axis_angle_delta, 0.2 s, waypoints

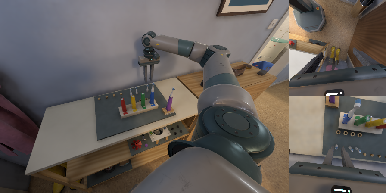R 558 -524 144, -1 1 -100, 41 91 0, 29. L 470 479 257, 0 0 -100, 0 100 0, 128. Base. Head -44 44. Camera 113 -57 597, 51 -50 -70, -70 -72 0

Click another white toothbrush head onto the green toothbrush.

right position: 1.7 -1.2 -3.5; rotation: -0.60 -0.80 0.04 0.8
left position: 0.0 0.0 0.0
base: 0.0 0.0 0.0
